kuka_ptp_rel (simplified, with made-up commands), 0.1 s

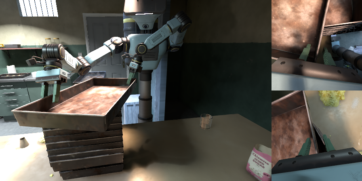R joints 47 52 -13 69 47 -83 15, 565 -576 1262, 50 -10 -86, -39 -91 -12, 42. L joints 118 -15 -118 96 -67 35 -16, 307 -201 1243, 3 -37 -93, -91 38 -18, 42. Torso joints 560. Camera 1168 -367 1475, -92 22 -31, 24 97 -1

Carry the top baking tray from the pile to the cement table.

R: PTP_REL {A1 0.05, A2 0.01, A3 -0.01, A4 -0.06, A5 0.04, A6 -0.05, A7 -0.07}
R: GRIP(1.7)
L: PTP_REL {A1 0.00, A2 -0.03, A3 -0.02, A4 0.00, A5 -0.01, A6 -0.03, A7 0.05}
L: GRIP(1.8)
